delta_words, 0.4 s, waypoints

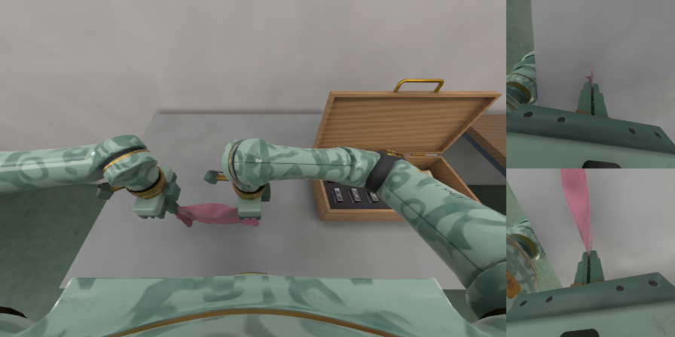R -7 437 178, 0 100 1, -1 -1 100, 2. L -217 437 180, 0 100 0, 0 0 100, 2. Base. Head 0 54. Camera 591, 0 81 58, 100 0 0

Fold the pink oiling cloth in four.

R right 0 open 3 L right 0 tipaway 0 close 2 E499500
